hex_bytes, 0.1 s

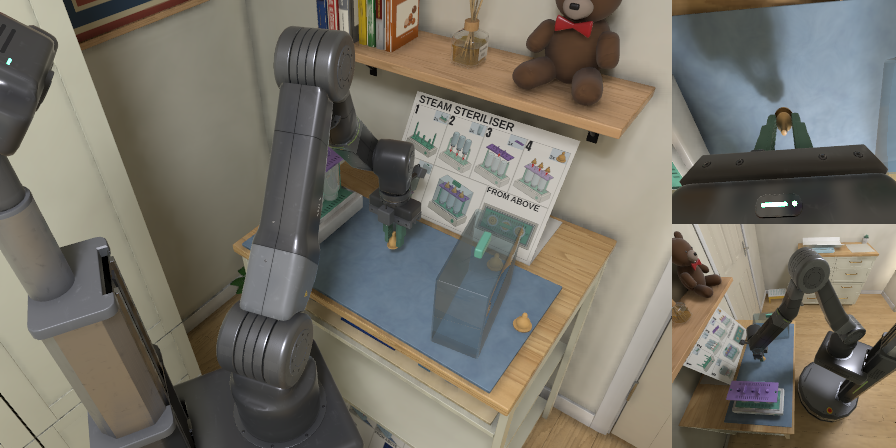R 88 871 950, 0 100 0, 78 0 -63, 21. Base. Camera 1698, -4 65 76, 100 6 0

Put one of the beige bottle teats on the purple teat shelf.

836760710800800800D79800800800
